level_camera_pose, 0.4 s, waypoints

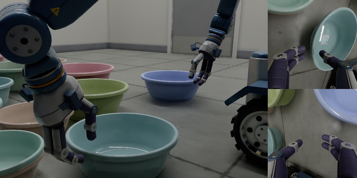R 236 189 983, -44 87 -23, 56 46 69, 50, tips 0 -35 145, 12 33 146, -12 33 146. L -97 216 458, 24 89 39, 46 -45 76, 36, tips 0 27 145, 12 -26 147, -12 -26 147. Camera 330, 0 23 97, 100 0 0
R559547496456587477556546569050t500500500i500500500m500500500 L476554365524589539546455576036t500500500i500500500m500500500

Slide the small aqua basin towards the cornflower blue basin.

Rt500500499 L477561367523589539546455576021t500492500i500508500m500508500
